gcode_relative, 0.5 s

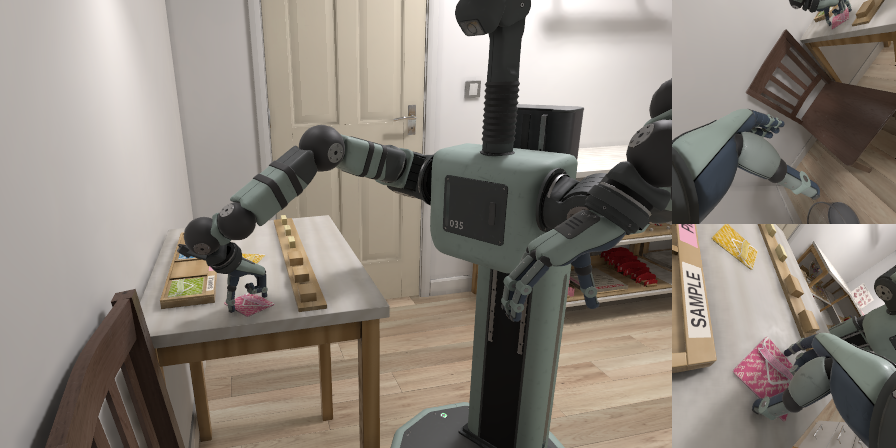R 495 -296 10, 0 -3 -100, -100 -8 0, 49, tips 13 -3 104, 13 82 104, 5 36 63, -9 34 55. L 435 305 202, -1 0 -100, -77 64 0, 81, tips 13 10 103, 18 -89 104, 3 -89 105, -11 -90 102. Base. Camera 960 522 476, -63 -71 -31, -74 67 -3

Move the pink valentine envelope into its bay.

T1 G91 G1 X0.1 Y0.0 Z-1.7 A0.0 B0.0 C0.0 S26.6
T1 M100 (thumb) -0.4 7.3 -3.0
T1 M100 (index) -0.2 -7.2 -2.4
T1 M100 (middle) 0.0 -0.1 -2.4
T1 M100 (ring) 0.0 0.0 -1.9
